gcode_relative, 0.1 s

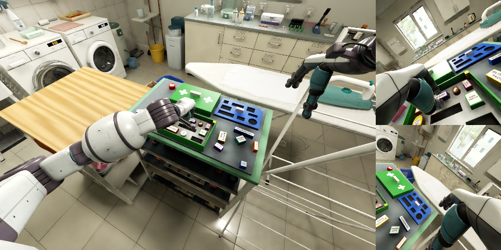R 606 -282 277, 0 0 -100, 100 0 0, 119, tips 21 -14 152, 30 130 154, 6 130 155. L 667 71 52, 25 -8 -97, -94 22 -26, 2, tips 21 -43 153, 24 -76 155, 9 -55 81. Camera 194 11 574, 64 9 -77, 14 -99 0

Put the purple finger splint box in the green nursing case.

T2 G91 G1 X1.0 Y-0.9 Z0.4 A0.1 B1.0 C0.0 S0.0
